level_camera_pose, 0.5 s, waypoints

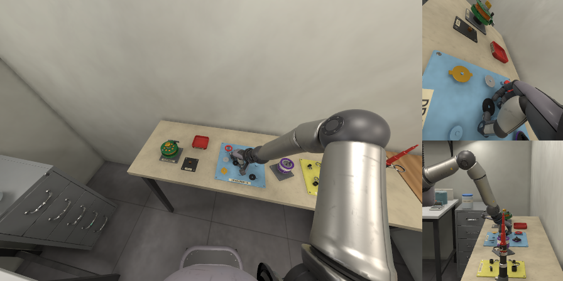R 125 616 386, 0 100 1, -57 -1 82, 16, tips 14 19 91, 14 57 92, 5 37 62, -9 33 56. Base. Camera 621, 0 75 66, 100 0 0
R531654346500600501443499582016t500500500i500500500m500500500r500500500 B500500500

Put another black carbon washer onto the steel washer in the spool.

R531654346500600501443500582001t501507497i501493497m500500494r500500496
